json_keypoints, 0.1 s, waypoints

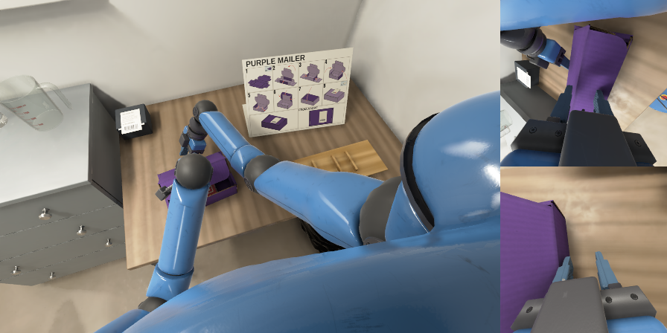R 630 -14 831, -2 50 -87, 100 4 0, 44. L 468 -22 967, 48 2 -87, -87 -3 -49, 42. Base. Camera 91 -28 1599, 46 -21 -86, -42 -91 0
{"right": {"points": [632.5, -74.1, 934.8, 597.8, -15.5, 830.9, 662.1, -13.2, 830.7]}, "left": {"points": [410.0, -23.6, 1071.5, 440.9, -22.5, 951.4, 495.4, -20.8, 981.7]}, "base": [0.0, 0.0, 0.000]}

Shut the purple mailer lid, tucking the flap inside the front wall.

{"right": {"points": [632.5, -74.1, 934.8, 597.8, -15.5, 830.9, 662.1, -13.1, 830.7]}, "left": {"points": [400.8, -19.5, 1056.4, 431.8, -18.3, 936.4, 486.3, -16.6, 966.7]}, "base": [-0.1, 0.0, 0.000]}
